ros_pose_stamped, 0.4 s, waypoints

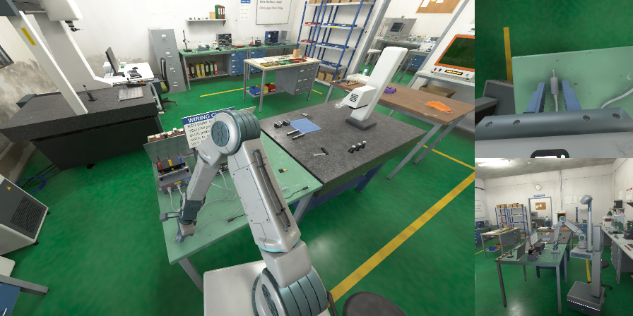R 346 329 19, -12 39 -91, 96 29 0, 28. Base. Head -10 42. Camera 6 136 748, 73 -13 -67, -17 -98 0
pose: {position: {x: 0.3460, y: 0.3286, z: 0.0194}, orientation: {x: -0.582, y: -0.787, z: -0.122, w: 0.167}}
gripper: {position: 0.0277}
base: {forward: 0.0000, left: 0.0000, turn_left: 0.000}
head: {pan: -0.174, tilt: 0.733}

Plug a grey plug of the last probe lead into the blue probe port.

pose: {position: {x: 0.3463, y: 0.3285, z: 0.0140}, orientation: {x: -0.582, y: -0.787, z: -0.123, w: 0.165}}
base: {forward: -0.0001, left: 0.0000, turn_left: 0.000}
